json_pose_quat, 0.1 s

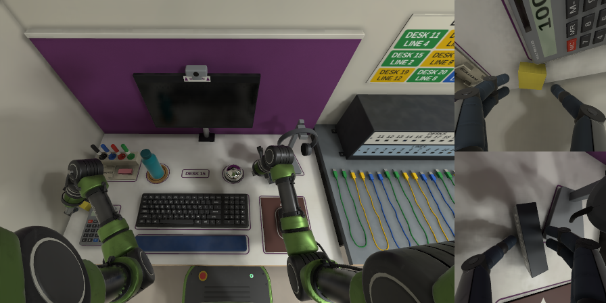R 533 -180 779, 35 -32 -88, 15 -91 39, 47, tips 0 -31 145, 12 32 147, -12 33 147. L 387 561 810, 18 38 -91, -90 43 0, 67, tips 0 43 146, 12 -42 147, -12 -42 147. Base. Head 0 57. Camera 103 1 1599, 54 0 -84, 0 -100 0
{"right": {"position": [0.533, -0.180, 0.779], "rotation": [0.187, 0.963, 0.111, 0.158], "gripper": 0.047, "thumb": [0.000, -0.031, 0.145], "index": [0.012, 0.032, 0.147], "middle": [-0.012, 0.033, 0.147]}, "left": {"position": [0.387, 0.561, 0.810], "rotation": [0.184, -0.521, 0.826, 0.115], "gripper": 0.067, "thumb": [0.000, 0.043, 0.146], "index": [0.012, -0.042, 0.147], "middle": [-0.012, -0.042, 0.147]}, "base": [0.000, 0.000, 0.000], "head": [-0.001, 0.996]}

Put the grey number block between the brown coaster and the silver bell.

{"right": {"position": [0.534, -0.181, 0.775], "gripper": 0.038, "thumb": [0.000, -0.026, 0.145], "index": [0.012, 0.027, 0.147], "middle": [-0.012, 0.028, 0.147]}, "head": [0.001, 0.996]}
